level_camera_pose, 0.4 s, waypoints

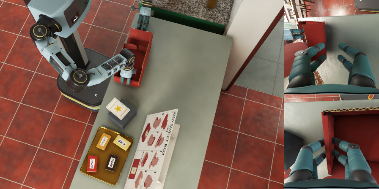R -89 1636 695, -5 98 -18, 27 19 94, 3, tips 19 -13 130, 19 6 130, -19 6 130, -19 -12 131. L -3 1635 1037, -20 60 -77, 15 80 58, 32, tips 18 24 131, 19 -24 131, -19 -24 131, -19 25 131. Base. Camera 1685, 0 94 35, 100 0 0
R478909424495598482527519594003t500500500i500500500m500500500r500500500 L499909509480560423515580558032t500500500i500500500m500500500r500500500 B500500500

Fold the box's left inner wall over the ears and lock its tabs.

R478909424495598481527519594000t500523488i500472482m500470479r500539470 L496905496479560423516580558043t500505500i500494500m500494500r500505500
